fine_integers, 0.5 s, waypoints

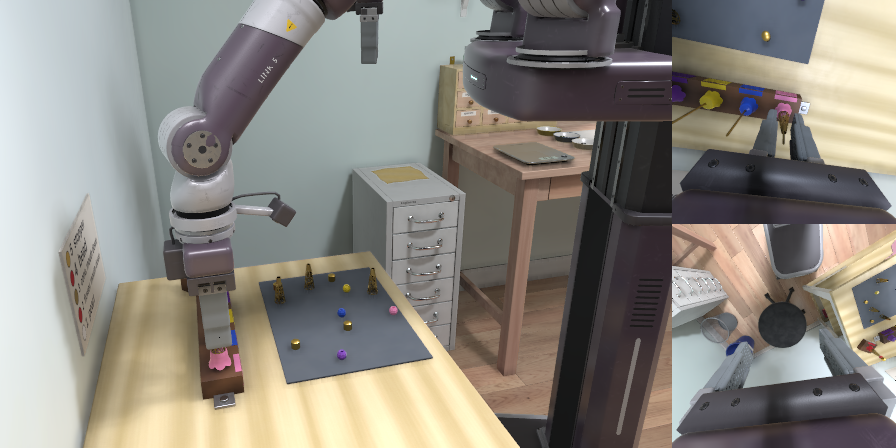R 322 -138 330, 0 0 -100, 0 100 0, 94. L 479 437 75, 0 0 -100, -33 94 0, 22. Base. Camera 285 980 431, 9 -92 -37, -100 -9 -2
32157,-13754,33046,-1,-31401,16,9400,47933,43678,7515,5323,-30911,2,2172,0,0,0

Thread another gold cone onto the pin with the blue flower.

32159,-13794,33044,-1,-31396,-3,9400,35837,29092,7211,5327,-30921,-9,2172,-25,5,0
